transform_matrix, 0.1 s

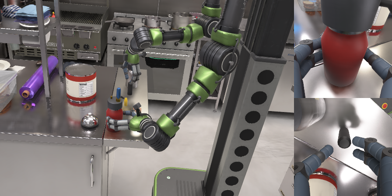R 428 -116 90, 0 0 -100, -70 72 0, 31, tips 0 -25 146, 12 23 146, -12 24 146. L 452 199 57, 88 -44 -17, -45 -89 0, 57, tips 0 38 145, 12 -36 146, -12 -36 146. Base. Camera 330 1110 652, 0 -88 -48, -99 -5 9
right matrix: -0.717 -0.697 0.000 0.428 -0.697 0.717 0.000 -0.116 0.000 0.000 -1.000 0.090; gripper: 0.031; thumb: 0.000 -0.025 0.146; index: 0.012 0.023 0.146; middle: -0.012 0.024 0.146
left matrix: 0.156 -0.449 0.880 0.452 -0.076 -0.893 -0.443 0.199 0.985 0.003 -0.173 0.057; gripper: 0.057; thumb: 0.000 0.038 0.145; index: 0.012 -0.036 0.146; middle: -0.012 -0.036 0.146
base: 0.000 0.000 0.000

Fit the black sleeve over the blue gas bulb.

right matrix: -0.717 -0.697 0.001 0.427 -0.697 0.717 0.001 -0.116 -0.002 0.000 -1.000 0.057
left matrix: 0.156 -0.449 0.880 0.452 -0.075 -0.893 -0.443 0.199 0.985 0.003 -0.173 0.057; gripper: 0.042; thumb: 0.000 0.012 0.139; index: 0.012 -0.015 0.142; middle: -0.012 -0.015 0.142
